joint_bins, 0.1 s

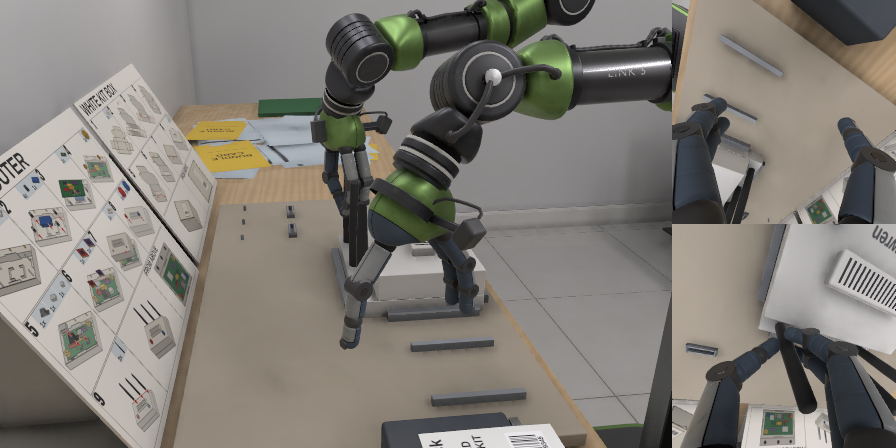R joints -21 14 71 -31 -84 -90, 530 -87 102, -6 15 -99, -41 90 16, 5, tips 0 -12 145, 12 9 146, -12 10 146. L joints 1 -2 90 -19 -52 -149, 511 257 108, 0 0 -100, 91 42 0, 122, tips 0 70 145, 12 -69 146, -12 -69 146. Torso joints 776. Base. Camera 643 804 435, -10 -92 -38, -99 11 -1

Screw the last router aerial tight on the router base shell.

129 132 122 137 110 168 0 128 128 128 128 128 128 128 128 128 128 128 128 128 128 128 247 128 128 128 128 128 128 128 128 128 128 128 128 128
